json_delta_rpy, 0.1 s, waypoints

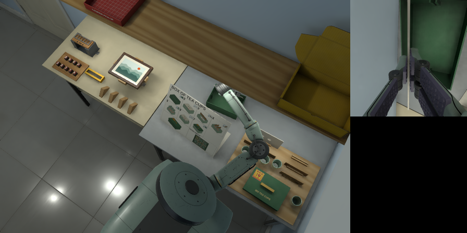R 799 246 173, 41 9 -91, -89 -19 -42, 2. Base. Camera 39 -130 1763, 25 30 -92, 65 -76 -7

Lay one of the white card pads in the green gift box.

{"arm": {"position": {"x": 5.0, "y": 0.6, "z": -43.5}, "rotation": {"roll": 0.3, "pitch": -0.1, "yaw": 0.1}, "grip": 0.00}, "base": {"forward": -0.2, "left": 0.0, "turn_left": 0.0}}
